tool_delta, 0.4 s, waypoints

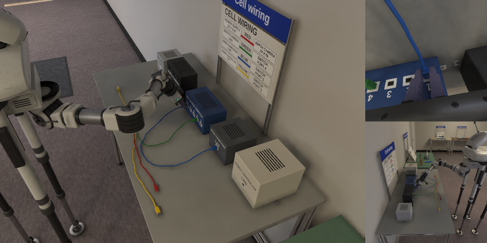R 4 941 1213, 49 85 20, -39 1 92, 14. Base. Camera 999, 0 66 76, 100 0 0

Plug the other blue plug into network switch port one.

R500500499500500500516 B500500500
